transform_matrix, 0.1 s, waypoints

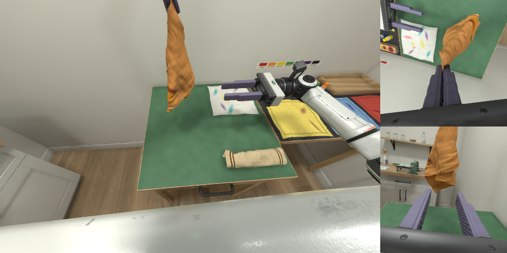R 493 -171 1030, 9 99 -7, 100 -9 0, 50. L 517 -4 1251, 28 -26 -93, -24 91 -32, 2. Base. Head -6 54. Camera 142 -7 1323, 58 -6 -81, -10 -100 0
right matrix: 0.008 0.996 0.090 0.493 0.066 -0.091 0.994 -0.171 0.998 -0.002 -0.066 1.030; gripper: 0.050
left matrix: -0.929 -0.242 0.278 0.517 -0.315 0.914 -0.255 -0.004 -0.193 -0.325 -0.926 1.251; gripper: 0.002
base: 0.000 0.000 0.000
head: -0.098 0.949

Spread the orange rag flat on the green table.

right matrix: 0.006 0.997 0.073 0.489 0.057 -0.073 0.996 -0.168 0.998 -0.001 -0.058 1.037
left matrix: -0.960 -0.026 0.278 0.517 -0.099 0.963 -0.252 -0.005 -0.261 -0.269 -0.927 1.251; gripper: 0.004
head: -0.101 0.949
